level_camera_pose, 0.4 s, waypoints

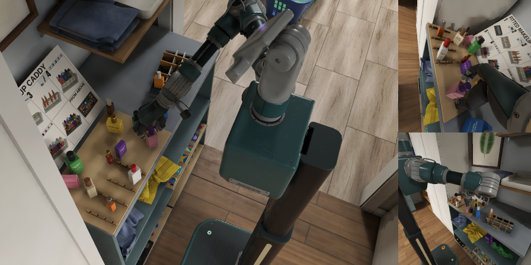R -90 1227 784, 0 100 0, -91 0 -42, 50, tips 15 14 124, 24 79 125, 7 79 125, -10 40 66, -21 39 60. Base. Camera 1321, 5 84 54, 100 -6 0
R477807446500600500409500458050t500500500i500500500m500500500r500500500l500500500 B500500500

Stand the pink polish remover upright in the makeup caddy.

R477810446500600500409500458049t500503500i500498500m500498500
